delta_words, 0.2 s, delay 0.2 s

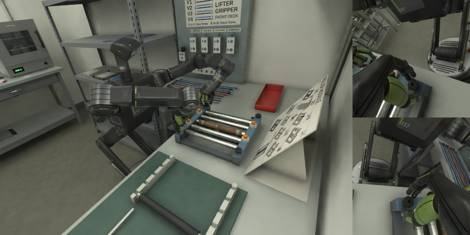R -39 479 671, -2 100 -1, -40 0 92, 34, tips 15 22 124, 24 71 125, 7 71 125, -10 40 66, -21 39 60. L 120 479 896, -1 100 0, 97 1 25, 33, tips 15 -23 125, 24 -71 125, 6 -71 125, -10 -41 66, -22 -39 60. Base. Camera 552, -6 52 85, 99 11 0

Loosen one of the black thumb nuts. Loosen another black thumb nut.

R left 1 up 1 cw 51 tipright 1t500500500i500500500m500500500r500500500l500500500 L left 1 near 1 cw 39 open 1t500500500m500499500r500500499l500500500 B500500500
